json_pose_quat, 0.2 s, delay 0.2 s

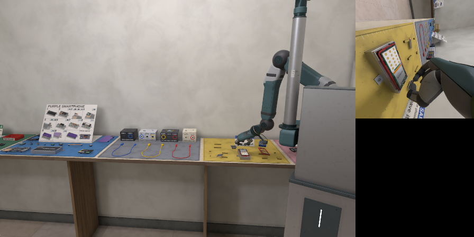R 172 483 906, 54 30 -78, -47 88 1, 2, tips 18 33 107, 19 57 108, 7 44 67. Base. Camera -1206 -58 1405, 77 59 -22, 61 -79 -1
{"arm": {"position": [0.172, 0.483, 0.906], "rotation": [0.318, -0.229, 0.916, 0.083], "gripper": 0.002, "thumb": [0.018, 0.033, 0.107], "index": [0.019, 0.057, 0.108], "middle": [0.007, 0.044, 0.067]}, "base": [0.000, 0.000, 0.000]}

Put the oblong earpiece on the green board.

{"arm": {"position": [0.173, 0.484, 0.892], "rotation": [0.319, -0.232, 0.915, 0.083], "gripper": 0.000, "thumb": [0.018, 0.037, 0.105], "index": [0.019, 0.054, 0.106]}}
